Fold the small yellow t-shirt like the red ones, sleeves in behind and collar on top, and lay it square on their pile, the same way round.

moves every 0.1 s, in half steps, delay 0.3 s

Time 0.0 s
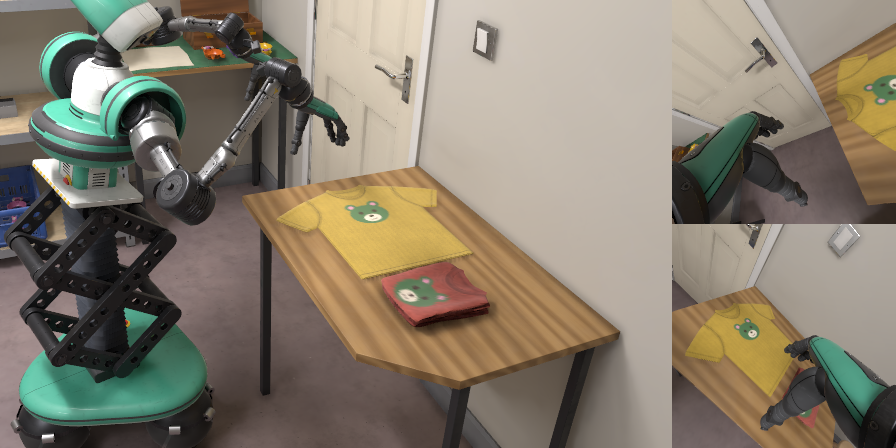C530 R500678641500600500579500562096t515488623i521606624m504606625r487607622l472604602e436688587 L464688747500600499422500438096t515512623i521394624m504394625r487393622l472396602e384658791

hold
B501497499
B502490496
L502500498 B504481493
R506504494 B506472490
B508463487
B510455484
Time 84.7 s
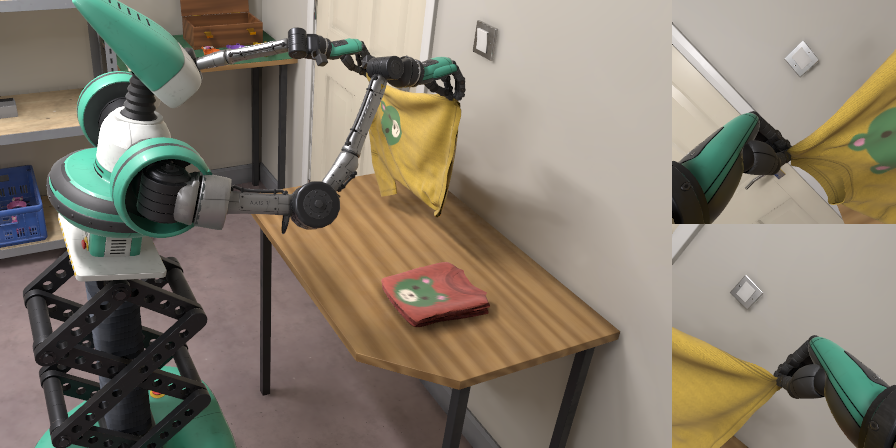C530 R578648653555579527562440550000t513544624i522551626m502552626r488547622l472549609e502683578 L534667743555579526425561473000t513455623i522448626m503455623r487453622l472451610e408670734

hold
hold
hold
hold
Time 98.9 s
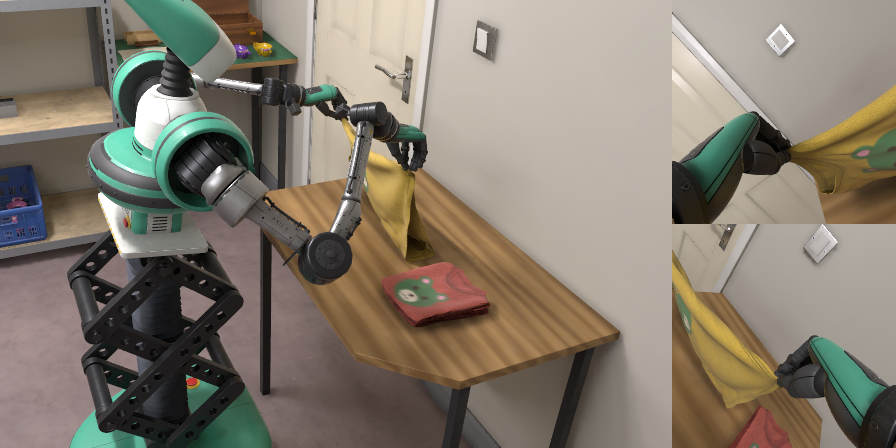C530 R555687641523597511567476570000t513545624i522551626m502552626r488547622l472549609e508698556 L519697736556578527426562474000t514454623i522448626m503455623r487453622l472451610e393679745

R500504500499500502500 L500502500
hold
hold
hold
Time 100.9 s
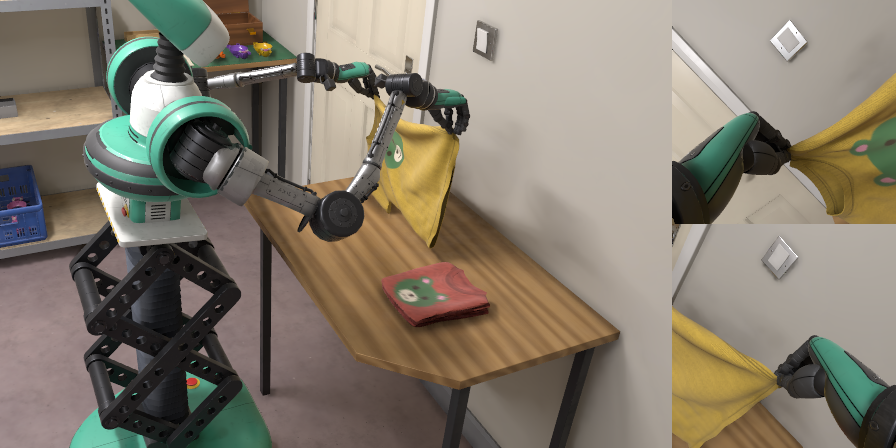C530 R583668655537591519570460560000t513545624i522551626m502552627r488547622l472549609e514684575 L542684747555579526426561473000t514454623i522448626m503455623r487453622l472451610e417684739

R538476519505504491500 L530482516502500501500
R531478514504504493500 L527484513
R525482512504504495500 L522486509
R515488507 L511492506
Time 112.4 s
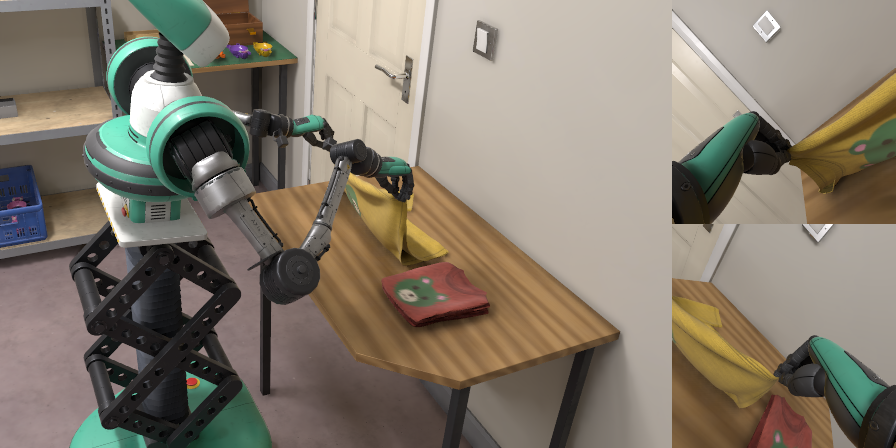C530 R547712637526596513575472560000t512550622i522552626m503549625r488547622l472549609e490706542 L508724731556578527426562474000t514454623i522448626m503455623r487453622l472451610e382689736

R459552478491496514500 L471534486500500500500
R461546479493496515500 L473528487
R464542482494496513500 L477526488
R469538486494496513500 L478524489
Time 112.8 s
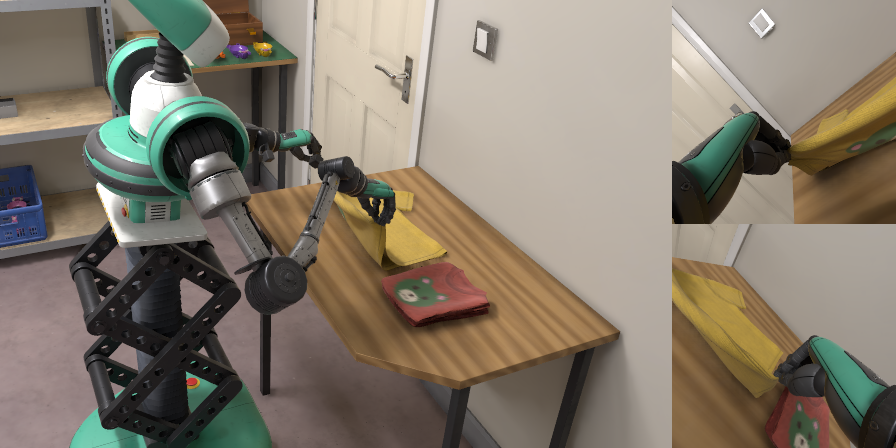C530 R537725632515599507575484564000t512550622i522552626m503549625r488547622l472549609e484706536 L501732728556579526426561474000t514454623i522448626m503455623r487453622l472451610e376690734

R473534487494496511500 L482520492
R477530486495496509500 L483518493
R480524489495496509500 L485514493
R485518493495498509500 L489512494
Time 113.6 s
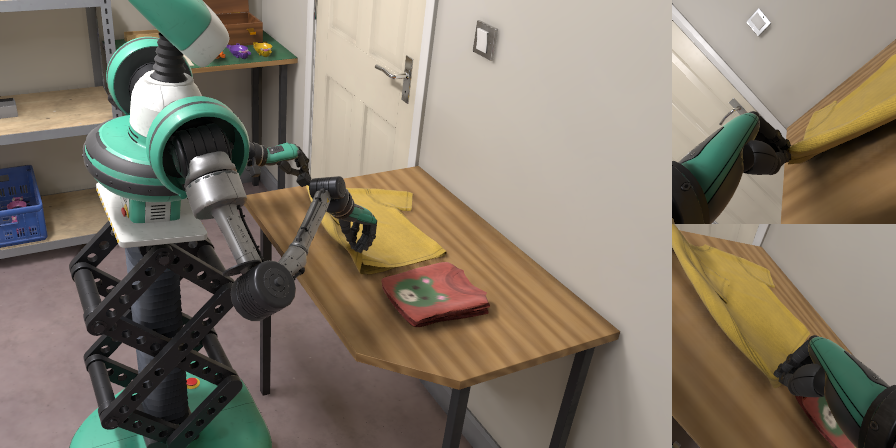C530 R526737627500600500574500568000t512550622i522552626m503549625r488547622l472549609e480705531 L494740724556579527426562474000t514454623i522448626m503455623r487453622l472451610e372690732

hold
L500500500
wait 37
R505500504 L500500500
R511500506500502500500 L498502499
R517500507500504500500 L498506499
R518500508500504500500 L496506499
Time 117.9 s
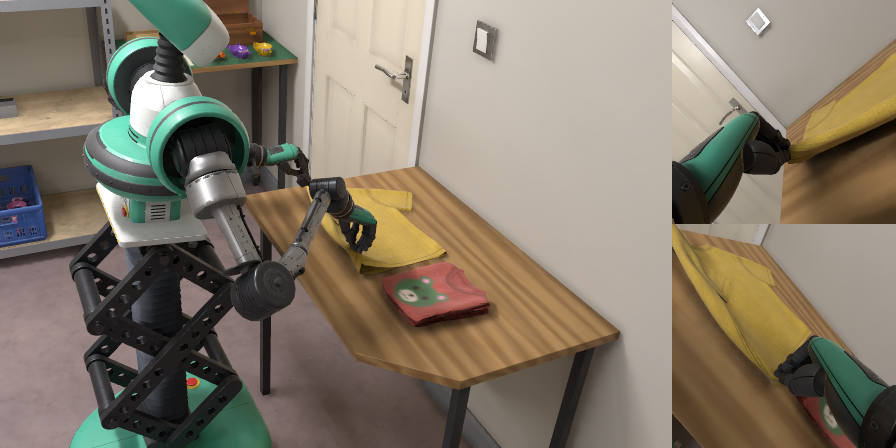C530 R526737627500600500574500568000t512550622i522552626m503549625r488547622l472549609e480705532 L494740724556579526425561474000t514453623i522447626m503455623r487453622l472451610e372691732

R520502509500504500500 L496506499
R520504511500506500500 L496506499
R522504511500506500500 L496508499
R526504511500506500500 L496510499
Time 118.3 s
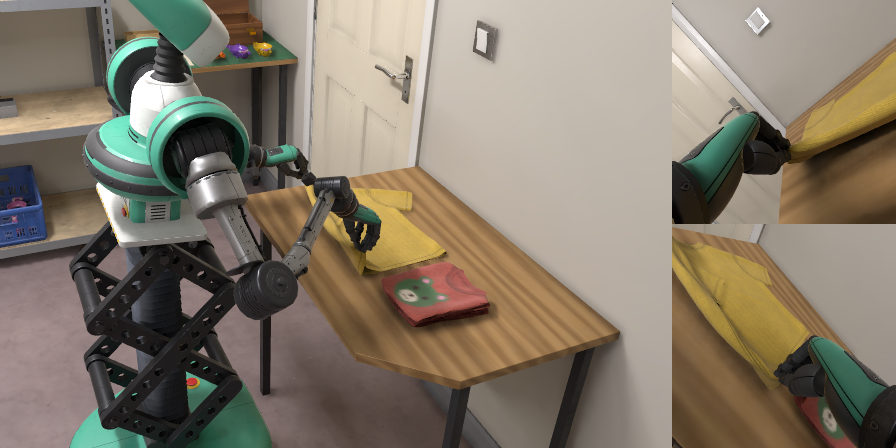C530 R530738629500600500575500566000t512550622i522552626m503549625r488547622l472549609e482707535 L493741724556579527426561474000t514453623i522447626m503455623r487453622l472451610e372691731

R528508511500506500500 L494512498
R527510513500506500500 L494512498
R527514515499506502500 L497512497
R529518516497506503500 L497514497
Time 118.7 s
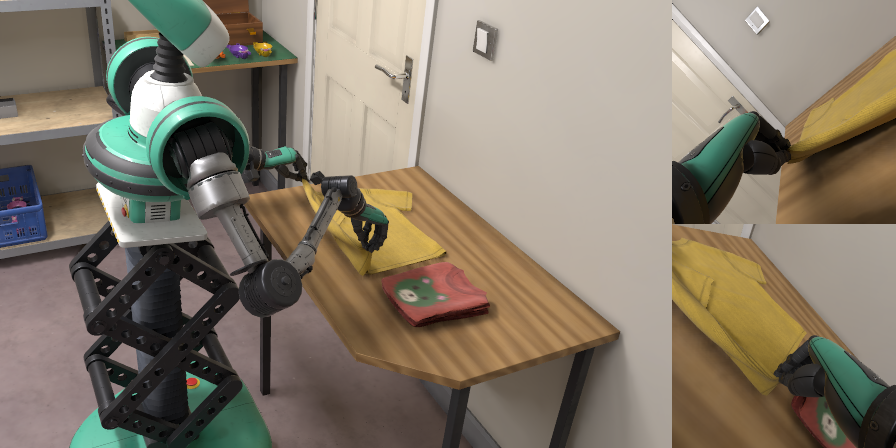C530 R534739631500600500578500563000t512550622i522552626m503549625r488547622l472549609e483708539 L493743724556579527426562474000t514453623i522447626m503455623r487453622l472451610e371692731

R530520516497506503500 L494514498
R529524514499506502500 L494514498
R523524512499506502500 L493514496
R518522508499506504500 L493514496e500500500
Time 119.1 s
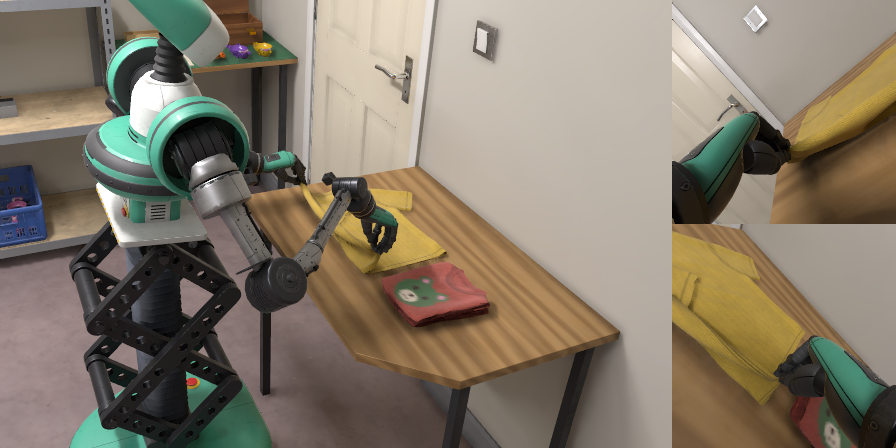C530 R540742634498600499581502559000t512550622i522552626m503549625r488547622l472549609e486710545 L492746723556579527425561474000t514453623i522447626m503455623r487453622l472451610e371693730

R515518507499506504500 L493512496
R511518506497506501500 L493512496
R509516505497506501500 L489512494
R507514504 L490510497
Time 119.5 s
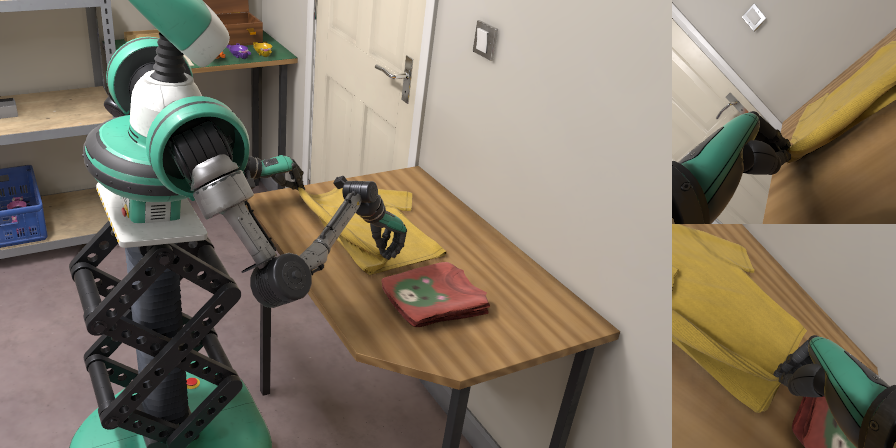C530 R546748637494600498583506555000t512550622i522552626m503549625r488547622l472549609e488712551 L490750723556579527426562474000t514453623i522447626m503455623r487453622l472451610e370694729

R506512502499504502500 L492508498
R504510501 L493506496
R502506501 L495504496
hold
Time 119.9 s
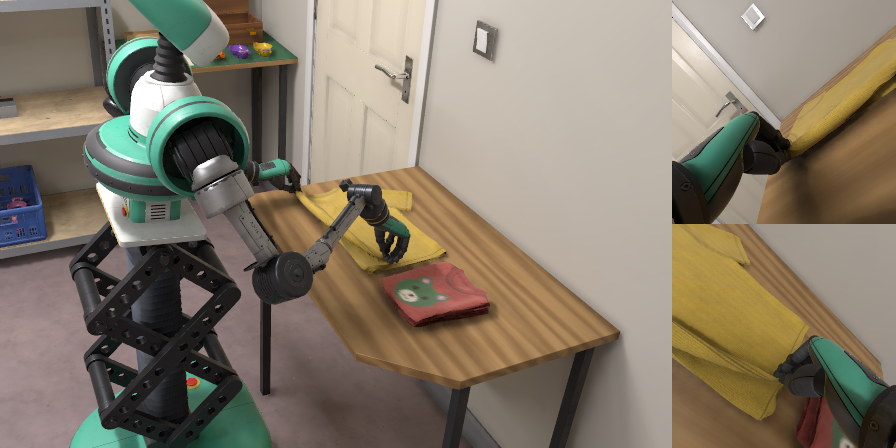C530 R548751638493600497585508552000t512550622i522552626m503549625r488547622l472549609e488712554 L488752722556579527426562474000t514453623i522447626m503455623r487453622l472451610e369694728

hold
hold
R495502496501500498500 L498500499
R489504494501500496500 L496500499
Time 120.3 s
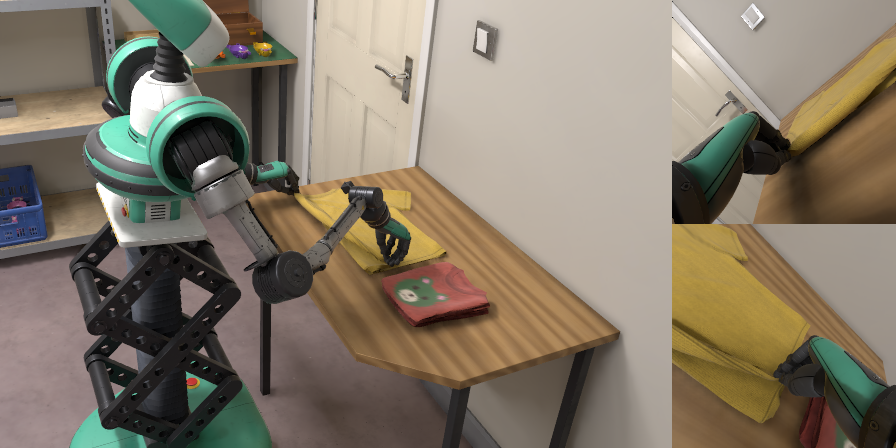C530 R548752638492600497585508551000t512550622i522552626m503549625r488547622l472549609e488713554 L487753721556579527426561474000t514453623i522447626m503455623r487453622l472451610e369695728

R487504494501500496500 L494502498
R489502494501502496500 L494502498
R493502496 L496500499
R499500497500500500500
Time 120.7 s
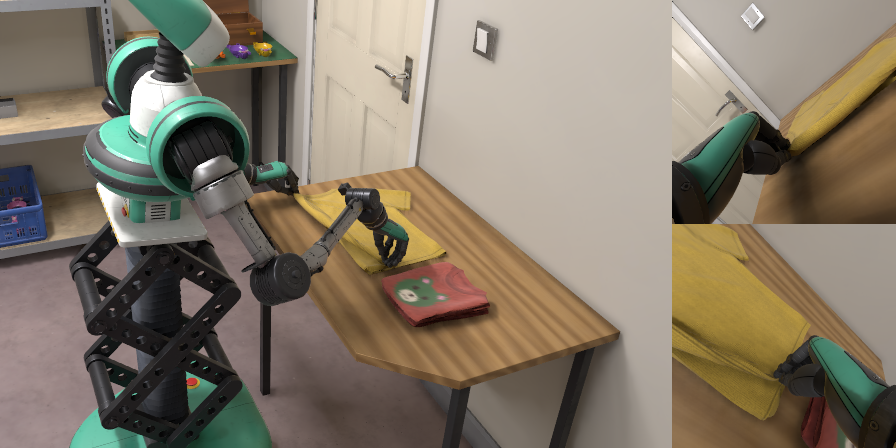C530 R547753637495600497586506551000t512550622i522552626m503549625r488547622l472549609e486713552 L487753721556579527425561474000t514453623i522447626m503455623r487453622l472451610e369694728

R500500500
hold
Rt508534477 Lt507463476
Rt506522487i497485493m501495496r499506501l499505501 Lt505475486i497518491m501501498r499494501l499495500
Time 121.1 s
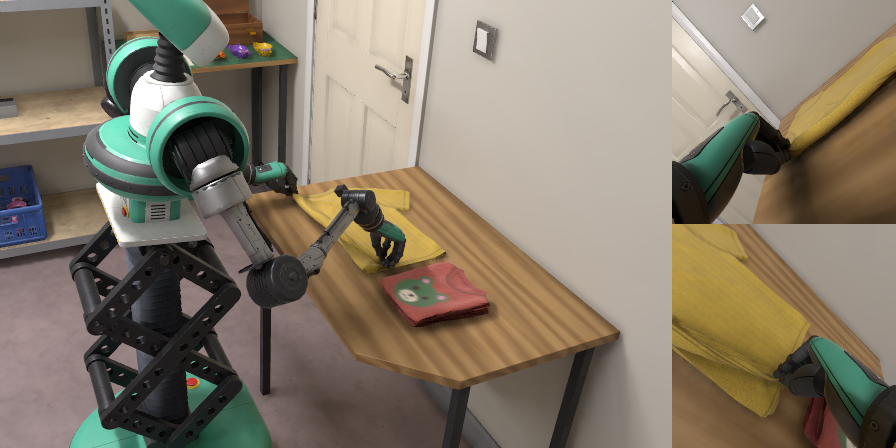C530 R546753636495600498586505551000t512550622i522552626m503549625r488547622l472549609e485713551 L486753721556579527426562474000t514453623i522447626m503455623r487453622l472451610e368694728

Rt504495499i499503499m501510500r499517502l499514501 Lt502501498i499499498m500485503r500486501l498487501
Rt504476502i500514499m501517500r500520500l500520500 Lt501521502i499485500m500477503r499479500l499479500
Rt505471503i501517500m501517501r501513499 Lt501526502i498481500m500483502r500486499l501482500
Rt505469503i501518499m501514500r501508498 Lt501526502i498484499m501486500r501491499
Rt501488501i500508500m501507500r500505499l501505500 Lt500510500i499494499r501495500l501495499
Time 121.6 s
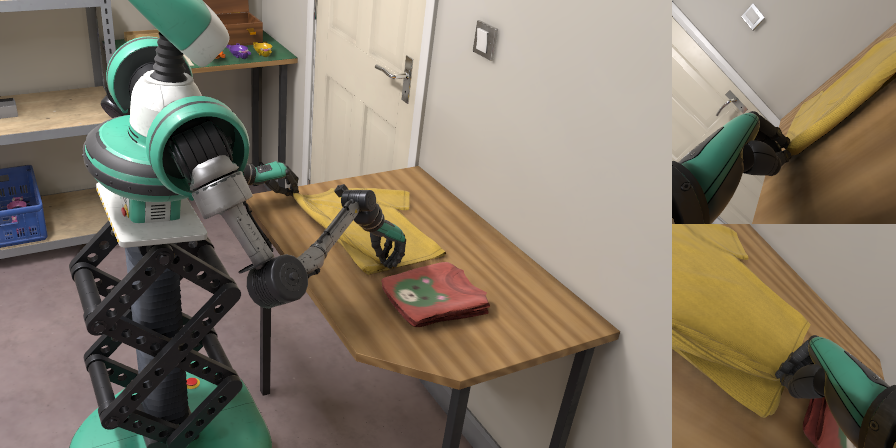C530 R546753637495600498586505551000t511547621i521557626m503558625r487562623l471562610e486713551 L486753721556579527425561474000t514456622i522442626m503443625r487440623l471439610e368694728

Rt500499500i500502500m501502500 L498502499t500506501i500500499m500496500
Ri500498500 Lt500505501r500498500
R501498498 L496502501t500506501
L495500503499500502500t500507501
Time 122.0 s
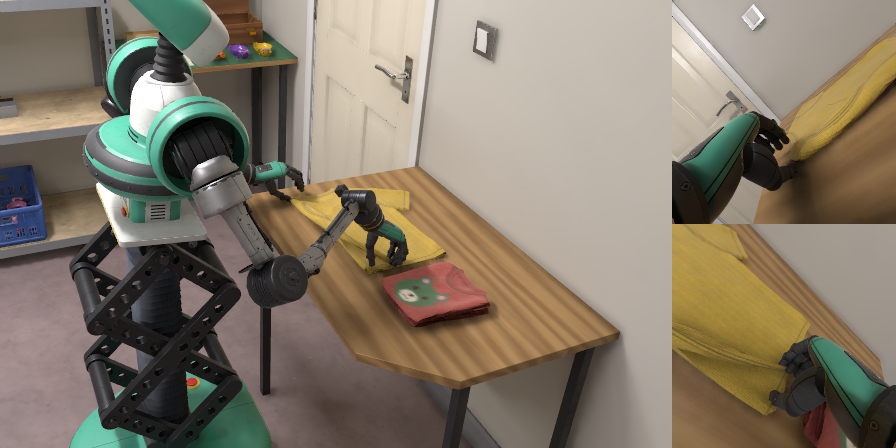C530 R546753636495600498586505551036t516520624i521572625m504571625r488570621l472572610e485713551 L486753721556579527426562474030t515474623i521428625m504430625r488430622l472428609e368694728

R501496496 L495496503499500504500
R501490496501500498500 L494492504496500505500t499507501
R504480493 L492484510495500509500
R505474491 L490474511494500513500t500502500
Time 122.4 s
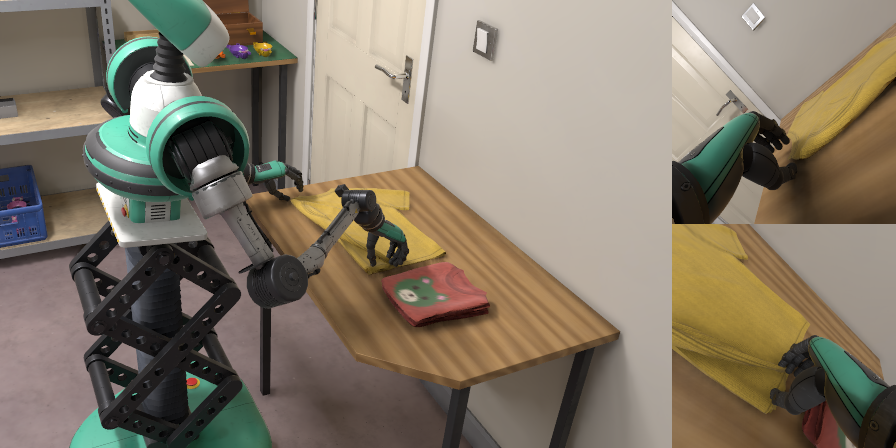C530 R546753636495600498586505551033t516523624i521570625m504570625r487571621l473572610e486713551 L486752721555579526425561474032t515476624i521429625m504430625r488430622l472427609e368693729

R506468489501500498500 L492468510496500513500t500497500
R505466491e510486489 L496466507495500515500t500496500
R508468496503502499500 L501468504493502517500
R510472501503504499500 L506470506493506521500t500498500
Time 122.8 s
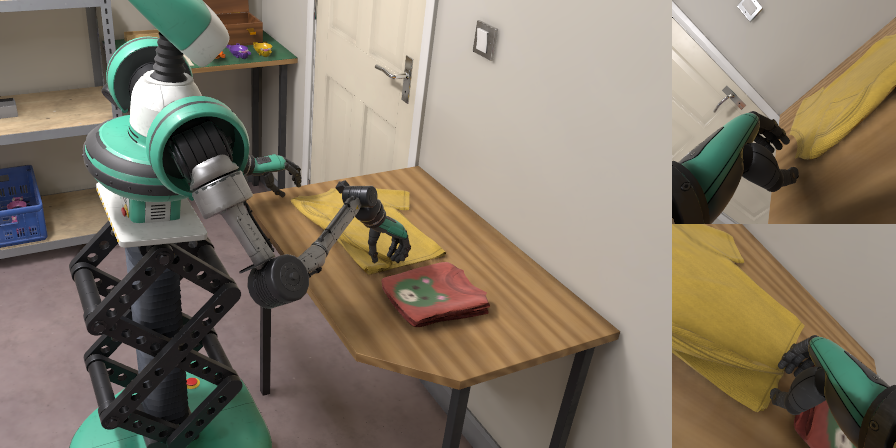C530 R547748634497600498586504551033t516523624i521570625m504570625r487571621l473572610e486712549 L484748723548585523420553472036t515480625i521429625m504430625r488429622l472427609e369684734

R515474505501504498500 L514472509493510523500
R520474509501504498500 L522472511493510523500
R525474512501504498500 L527474513493508521500
R531474514500504500500 L531474514493508521500
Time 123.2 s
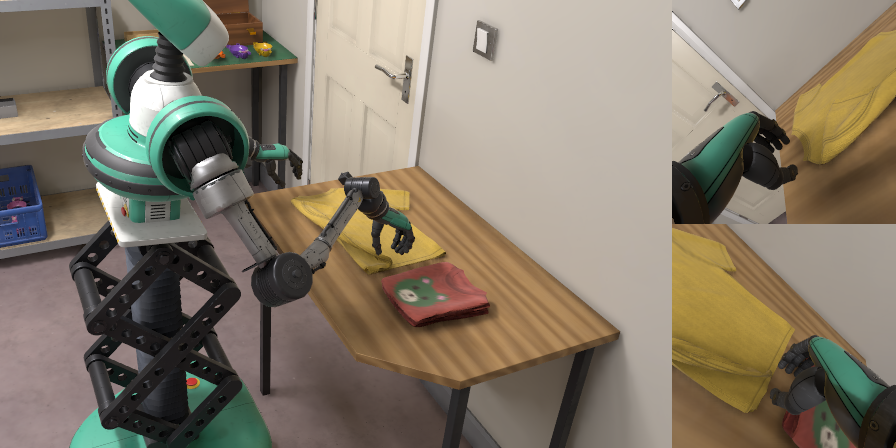C530 R549741634498600499587502549033t515523624i521570625m504570625r487571621l473572610e489710549 L485742724536592517412539473033t515477625i521429625m504430625r488429622l472427609e372675739

R537474516501506498500 L537474514491508520500
R540474519 L544474514491508522500
R542476520501504498500 L548474515493510523500
R542478520501504498500 L548476514494510519500
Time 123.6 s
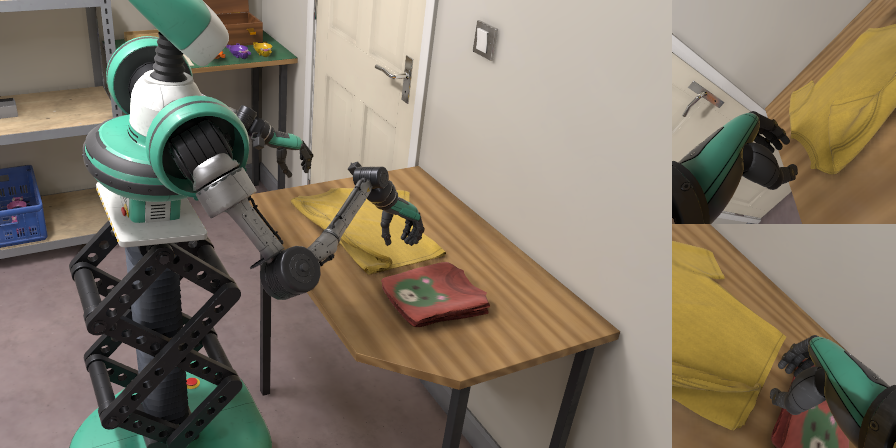C530 R556736637499600500589501546033t515523624i521570625m504570625r487571621l473572610e493709555 L491736727521597510406523476032t515477625i521429625m504430625r488429622l472427609e378676741

R527486513 L532484506496506511500
hold
L498498499500500500500
hold
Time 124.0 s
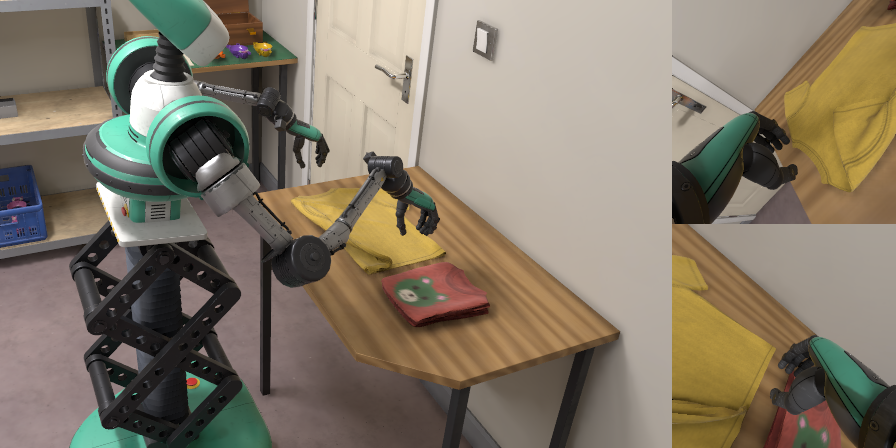C530 R564732641500600500590500544032t515523624i521570625m504570625r487571621l473572610e497707562 L500732729508600504402509482032t515477625i521429625m504430625r488429622l472427609e388682741

hold
hold
L508500490499504502500t500498500i500499501r500501500l500501500
L513500479499510502500t500494499i500502500m500501500
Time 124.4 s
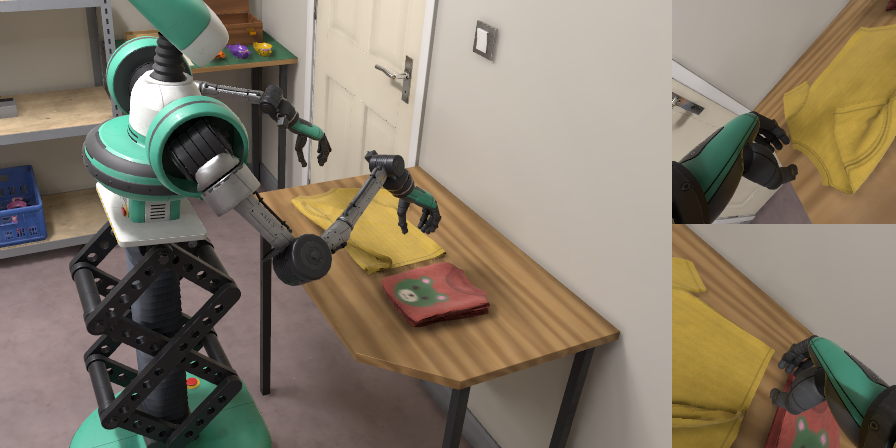C530 R564731641500600500590500544032t515523624i521570625m504570625r487571621l473572610e497707562 L500731729508600504402508482032t515477625i521429625m504430625r488429622l472427609e388682741

L520502471499514502500t500499500i500501500
L523504468499516502500i500502500
L524508464501516503500
L524510464501518503500
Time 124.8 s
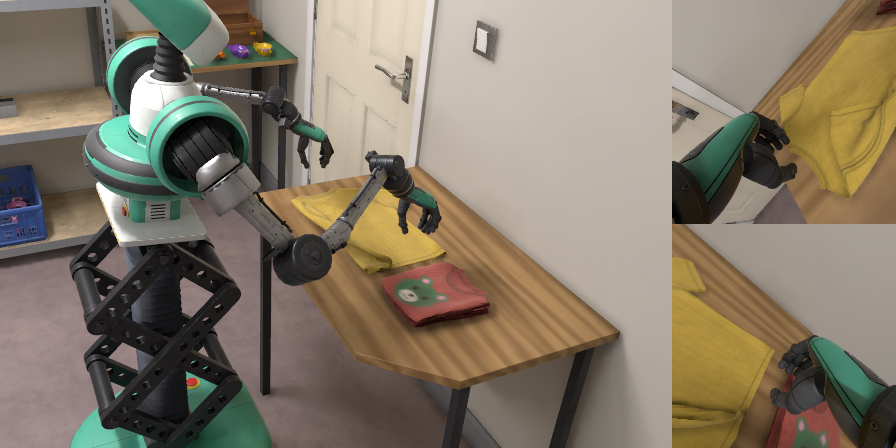C530 R564731641500600500590500544032t515523624i521570625m504570625r487571621l473572610e497707562 L502732725507600503401507488028t515473624i521430625m504430625r488430622l472428609e392685740

L525514462499520504500
L525516462499522504500
L525518462499522504500
L522520463499520502500
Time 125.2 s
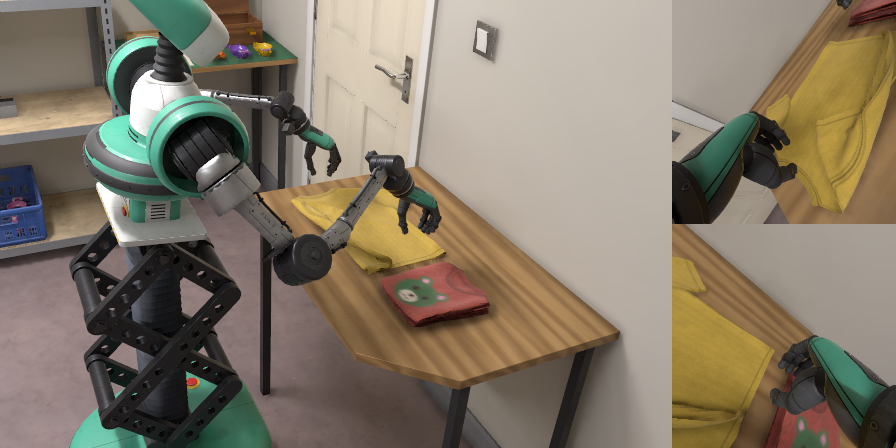C530 R564731641500600500590500544032t515523624i521570625m504570625r487571621l473572610e497707562 L508734717504600502400504502029t515475625i521431625m504431625r488430622l472428609e399690738

L522524465499520502500
L519526468499520502500
L517528474499518502500
L516528478499516502500
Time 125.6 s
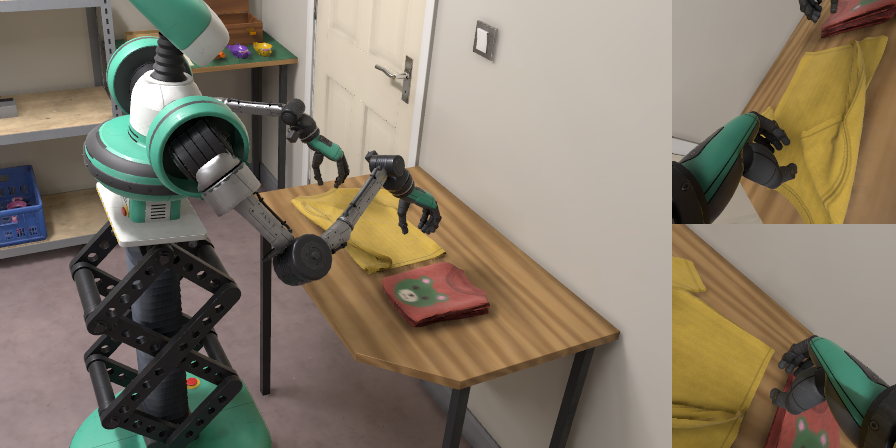C530 R564731641500600500590500544032t515523624i521570625m504570625r487571621l473572610e497707562 L512738710502600501401502516029t515475625i521431625m504431625r488430622l472428609e405693736

L512526481499514502500
L509522484499512502500
L505512491
hold
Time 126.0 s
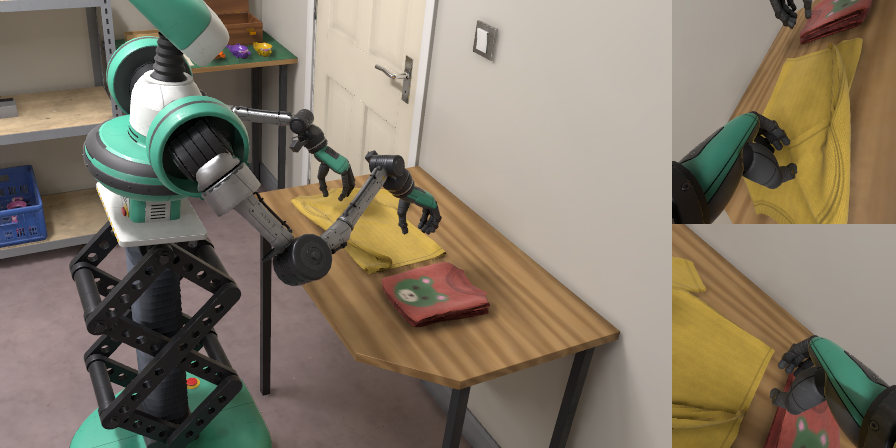C530 R564731641500600500590500544032t515523624i521570625m504570625r487571621l473572610e497707562 L516745704500600501405500530029t515475625i521431625m504431625r488430622l472428609e412697733

hold
L497504501
L498510499498500499500
L498514499
L498516499501500498500
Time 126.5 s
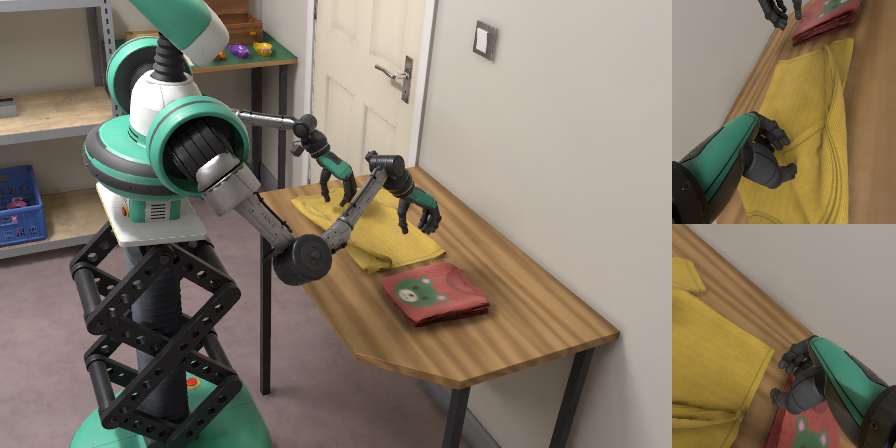C530 R564731641500600500590500544032t515523624i521570625m504570625r487571621l473572610e497707562 L517747703500600500406500533029t515475625i521431625m504431625r488430622l472428609e413697732

L499516497501500498500
L499516497
L498514499499500497500
L498512499
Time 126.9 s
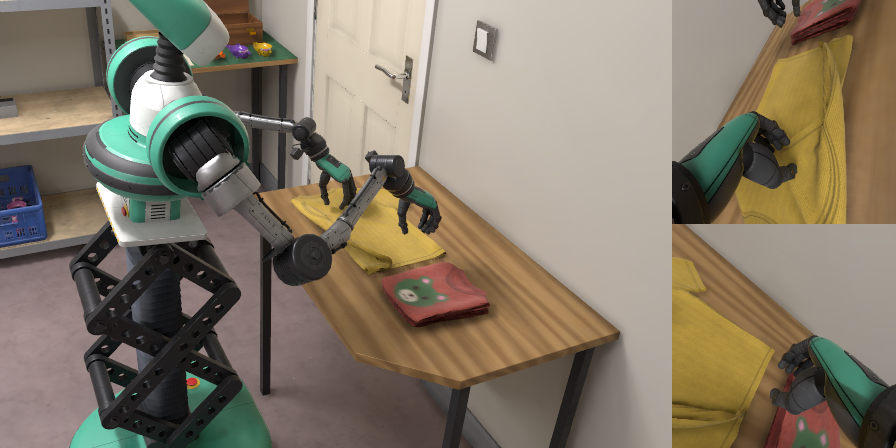C530 R564731641500600500590500544032t515523624i521570625m504570625r487571621l473572610e497707562 L516750703501600500406500533029t515475625i521431625m504431625r488430622l472428609e412699731

hold
hold
hold
L500502500
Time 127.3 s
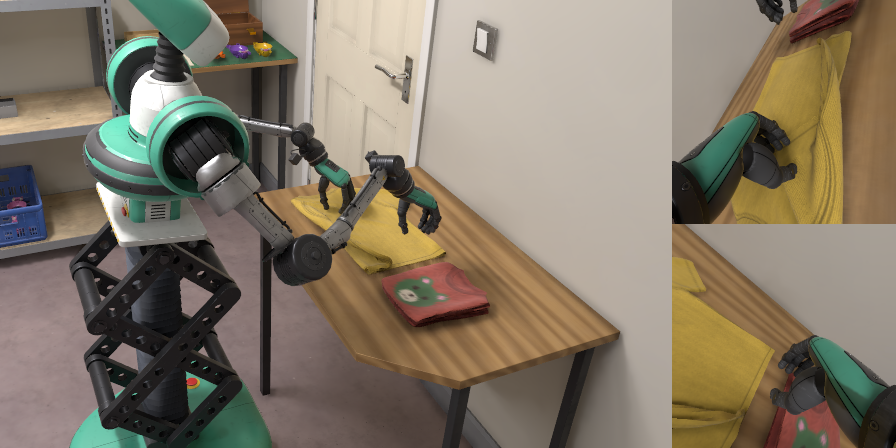C530 R564731641500600500590500544032t515523624i521570625m504570625r487571621l473572610e497707562 L516753702502600499406502533029t515475625i521431625m504431625r488430622l472428609e411699731

L500506500
hold
hold
hold
Lt500495500i500505500m500505500r500505500l500505500
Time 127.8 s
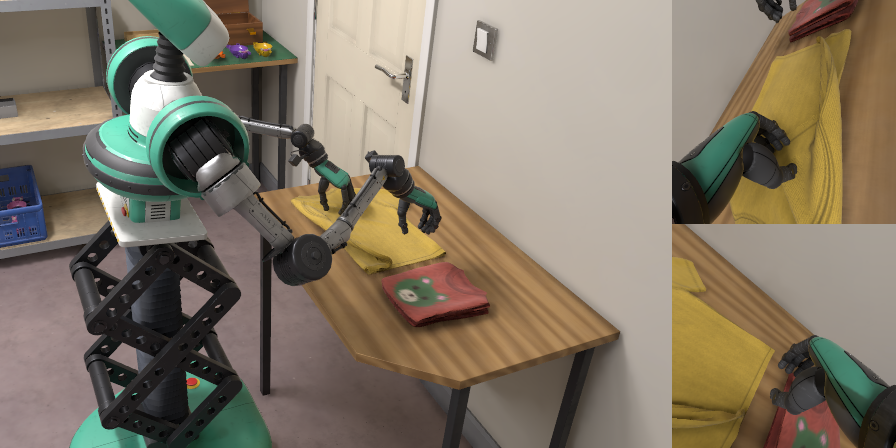C530 R564731641500600500590500544032t515523624i521570625m504570625r487571621l473572610e497707562 L516754702502600499406502533029t515475625i521431625m504431625r488430622l472428609e411700731

hold
Lt500495500i500506500m500505500r500505500l500505500
Lt500495500i500506500m500505500r500505500l500505500
Li500506500m500505500r500505500l500505500
Lt500495500i500506500m500505500r500505500l501505500
